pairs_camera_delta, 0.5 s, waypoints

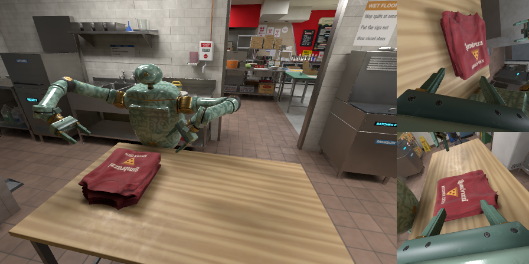R -586 26 895, 79 60 12, -21 45 -87, 81. L -124 55 881, -71 60 37, -55 -80 24, 81. Base. Camera 1467, 2 -90 -43

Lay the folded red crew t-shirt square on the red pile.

done
